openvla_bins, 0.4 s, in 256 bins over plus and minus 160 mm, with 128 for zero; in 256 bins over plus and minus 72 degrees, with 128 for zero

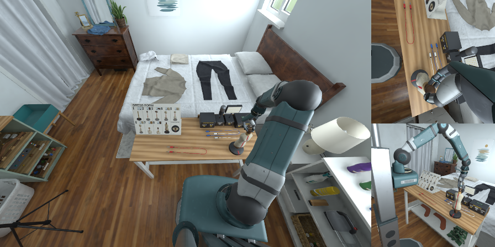R 439 44 846, 37 85 38, -50 -16 85, 23, tips 15 28 124, 21 64 125, 4 67 125. Base. Head 7 55. Camera 1019, 0 -58 -81

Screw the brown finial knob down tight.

130 126 129 128 178 200 16 128 131 127 128 125 128 128 126 128 128 128 128 128 128
